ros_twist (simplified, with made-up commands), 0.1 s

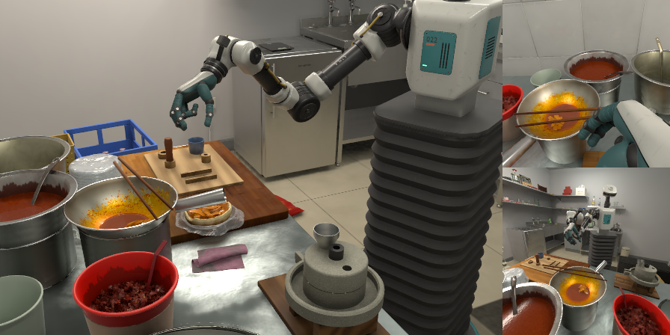R 619 -362 306, 38 51 -77, 79 -61 -2, 42, tips 15 18 124, 24 75 125, 6 75 126, -10 40 66, -22 39 60. Base. Camera 1405 527 719, -68 -61 -41, -66 75 -1

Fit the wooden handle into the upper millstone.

twist: {linear: {x: -0.092, y: -0.218, z: -0.034}, angular: {x: -0.09, y: 0.08, z: -0.56}}
gripper: {position: 0.042}
thumb: {thumb_x: 0.000, thumb_y: 0.000, thumb_z: 0.000}
index: {index_x: 0.000, index_y: 0.000, index_z: 0.000}
middle: {middle_x: 0.000, middle_y: 0.000, middle_z: 0.000}
ring: {ring_x: 0.000, ring_y: 0.000, ring_z: 0.000}
little: {little_x: 0.000, little_y: 0.000, little_z: 0.000}
cmd_vel: {linear: {x: 0.000, y: 0.000}, angular: {z: 0.00}}
